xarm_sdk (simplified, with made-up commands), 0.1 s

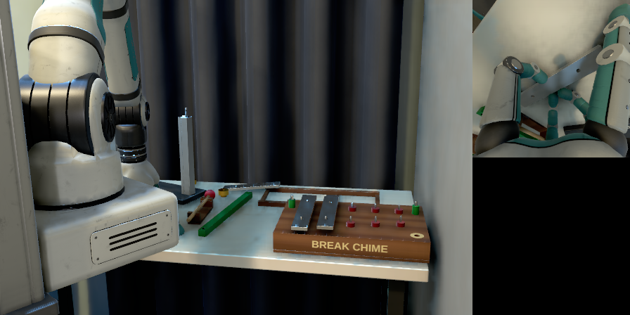R 352 297 0, 1 0 -100, 83 56 1, 28, tips 0 -23 132, 108 -35 134, 9 19 131, -9 19 132, -107 -35 135. Base. Camera -286 -704 448, 66 71 -25, 73 -69 -2
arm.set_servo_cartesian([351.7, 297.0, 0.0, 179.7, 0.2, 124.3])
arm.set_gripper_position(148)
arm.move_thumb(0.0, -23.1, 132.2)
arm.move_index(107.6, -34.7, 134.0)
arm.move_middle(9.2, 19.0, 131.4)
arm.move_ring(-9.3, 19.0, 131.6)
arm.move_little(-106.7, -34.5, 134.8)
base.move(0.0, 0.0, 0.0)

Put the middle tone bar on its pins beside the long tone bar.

arm.set_servo_cartesian([352.4, 296.9, 9.6, 179.4, 0.2, 124.3])
arm.set_gripper_position(70)
arm.move_thumb(0.0, -9.6, 122.7)
arm.move_index(100.9, -32.9, 138.9)
arm.move_middle(9.2, 6.1, 124.3)
arm.move_ring(-8.8, 6.1, 124.6)
arm.move_little(-100.5, -32.7, 139.4)
base.move(-0.2, -0.1, 0.0)
